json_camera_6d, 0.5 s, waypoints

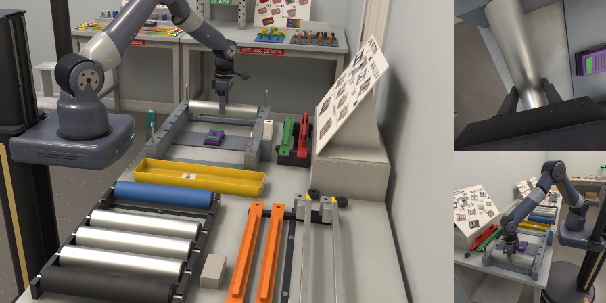R -13 -159 1795, -2 91 41, -17 41 -90, 49. Base. Camera 666, 3 -91 -42
{"arm": {"position": [-0.013, -0.159, 1.795], "rotation": [0.985, 0.091, -0.144, -0.169, 0.405, -0.898], "gripper": 0.049}, "base": [0.000, 0.000, 0.000]}

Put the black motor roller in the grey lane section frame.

{"arm": {"position": [-0.013, -0.177, 1.787], "rotation": [0.985, 0.091, -0.144, -0.169, 0.406, -0.898], "gripper": 0.064}, "base": [0.000, 0.000, 0.000]}
